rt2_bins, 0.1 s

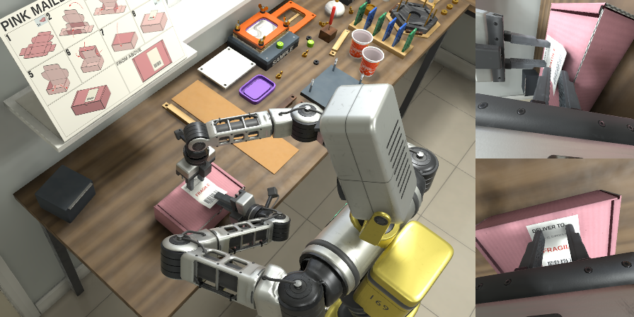R 522 38 84, 1 0 -100, 3 -100 0, 34. L 426 34 92, 93 3 -37, -37 -1 -93, 14. Base. Camera -48 621 1303, 35 -48 -80, -74 -67 8

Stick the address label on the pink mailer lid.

0 128 128 128 128 128 128 175 120 132 133 126 133 128 130 128 128 128
